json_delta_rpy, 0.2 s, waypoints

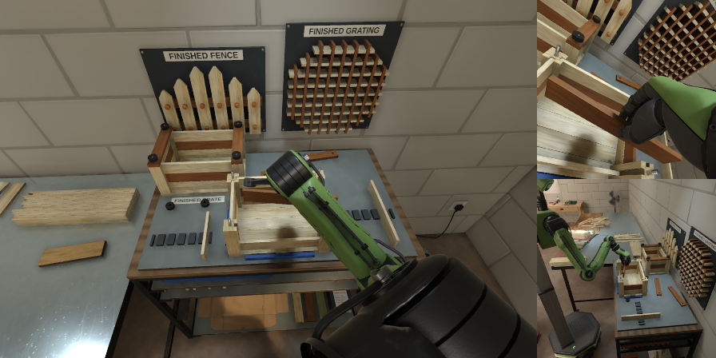R 446 -348 1081, -3 -8 -100, 72 -70 3, 5, tips 15 37 124, 24 56 126, 6 57 126, -11 43 56. Base. Head -35 47. Camera 116 -46 1615, 56 -39 -73, -58 -82 0

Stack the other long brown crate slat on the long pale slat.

{"arm": {"position": {"x": -18.2, "y": 34.4, "z": 15.5}, "rotation": {"roll": -0.4, "pitch": -1.3, "yaw": 7.7}, "grip": 0.00, "thumb": {"thumb_x": 2.5, "thumb_y": 13.5, "thumb_z": -4.4}, "index": {"index_x": -1.7, "index_y": -7.9, "index_z": -2.9}, "middle": {"middle_x": 0.0, "middle_y": -7.0, "middle_z": -3.0}, "ring": {"ring_x": 0.0, "ring_y": 0.0, "ring_z": -0.1}}}
